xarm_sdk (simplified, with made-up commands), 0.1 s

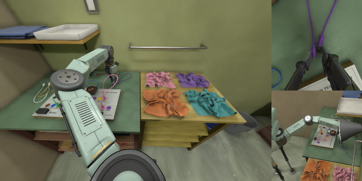R 869 59 46, 0 0 -100, -69 -72 0, 26. Base. Camera 238 -15 511, 71 -13 -69, -18 -98 0
arm.set_servo_cartesian([869.1, 58.9, 46.1, 179.9, 0.1, -43.7])
arm.set_gripper_position(184)
base.move(0.0, 0.0, 0.0)

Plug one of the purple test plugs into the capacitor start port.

arm.set_servo_cartesian([878.6, 36.6, 53.3, 179.8, -0.7, -51.6])
base.move(0.2, 0.2, 0.0)
